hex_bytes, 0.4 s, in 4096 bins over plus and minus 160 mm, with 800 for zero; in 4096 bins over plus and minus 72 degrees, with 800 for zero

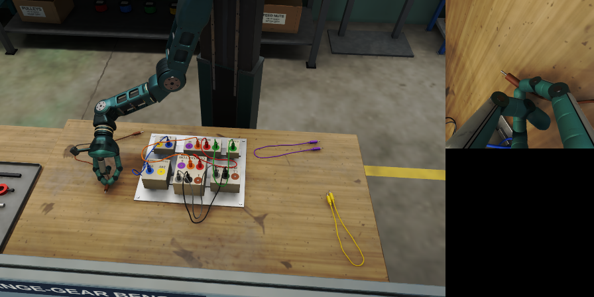R -391 994 669, 2 79 -61, -2 61 79, 14, tips 0 29 105, 7 4 149, -7 4 149. Base. Camera 1866, 0 77 63, 100 0 0

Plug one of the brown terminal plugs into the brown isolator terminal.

8007B97A5800800800FFF800800800800800800800800800800800800
